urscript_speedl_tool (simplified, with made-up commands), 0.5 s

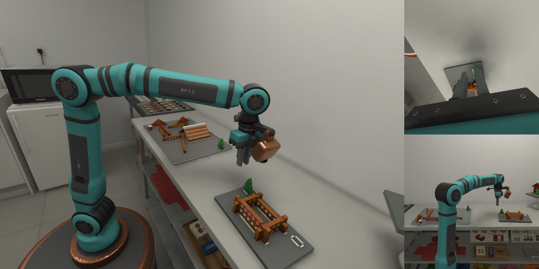R 161 350 541, 0 100 -1, 88 0 47, 18. Camera 473, 2 42 91, 100 -5 0

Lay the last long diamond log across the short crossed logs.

speedl(in_tool([0.242, -0.040, 0.001, 0.00, 0.00, -0.03]), a=5)
rq_move(213)
